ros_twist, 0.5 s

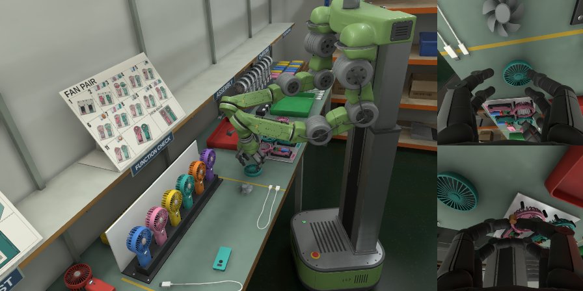R 420 -52 81, -44 2 -90, -2 -100 -1, 6, tips 18 -6 130, 18 16 129, -18 6 130, -18 -6 130. L 452 102 81, -15 -20 -97, 80 -60 0, 56, tips 18 36 146, 18 -36 147, -18 -36 147, -18 36 147. Base. Camera 538 1304 913, 4 -86 -51, -99 2 -10

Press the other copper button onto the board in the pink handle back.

right_twist: {linear: {x: -0.002, y: 0.001, z: 0.001}, angular: {x: 0.00, y: 0.00, z: 0.00}}
right_gripper: {position: 0.000}
right_thumb: {thumb_x: 0.000, thumb_y: 0.000, thumb_z: 0.000}
right_index: {index_x: 0.000, index_y: 0.000, index_z: 0.000}
right_middle: {middle_x: 0.000, middle_y: 0.000, middle_z: 0.000}
right_ring: {ring_x: 0.000, ring_y: 0.000, ring_z: 0.000}
left_twist: {linear: {x: -0.002, y: 0.001, z: 0.001}, angular: {x: 0.00, y: 0.00, z: 0.00}}
left_gripper: {position: 0.056}
left_thumb: {thumb_x: 0.000, thumb_y: 0.000, thumb_z: 0.000}
left_index: {index_x: 0.000, index_y: 0.000, index_z: 0.000}
left_middle: {middle_x: 0.000, middle_y: 0.000, middle_z: 0.000}
left_ring: {ring_x: 0.000, ring_y: 0.000, ring_z: 0.000}
cmd_vel: {linear: {x: -0.075, y: 0.153}, angular: {z: -0.421}}
